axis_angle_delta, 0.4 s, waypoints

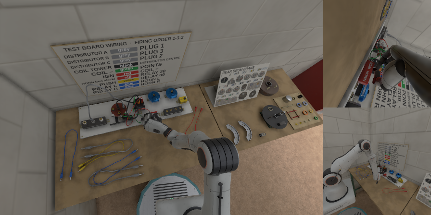R 698 187 65, 95 11 -30, -10 99 5, 0, tips 22 54 154, 26 78 157, 9 64 88, -15 61 79, -31 60 72. Base. Camera 300 244 989, 42 -14 -89, -9 -99 11

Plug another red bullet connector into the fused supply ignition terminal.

position: -0.1 -0.1 -0.6; rotation: -1.00 0.08 0.05 1.1; thumb: 0.5 2.0 -1.1; index: 0.4 -2.1 -1.4; middle: 0.0 0.1 0.0; ring: 0.1 0.0 0.1; little: 0.1 0.0 0.0
base: 0.0 0.0 0.0
